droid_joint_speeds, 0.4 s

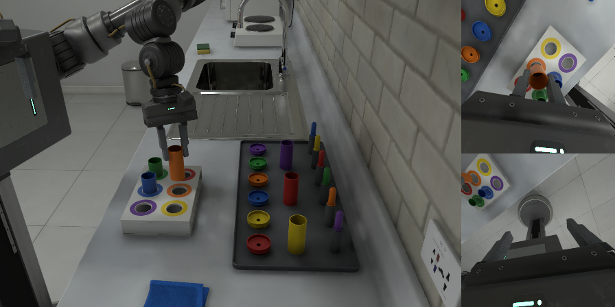R joints 146 22 -84 126 -74 57 -154, 295 -113 342, 0 0 -100, 0 -100 0, 110. L joints 120 29 -105 124 -67 12 142, 462 145 147, 15 -15 -98, -71 -71 0, 34. Torso joints 717. Base. Camera 909 -556 606, -35 80 -49, 92 40 -2

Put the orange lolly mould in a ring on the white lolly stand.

[0.00, 0.00, 0.01, 0.01, 0.00, 0.00, 0.01, 0.00, -0.21, -0.02, -0.07, 0.03, 0.04, -0.26, 0.00, 0.72, 0.000, 0.000, 0.000, 0.000]
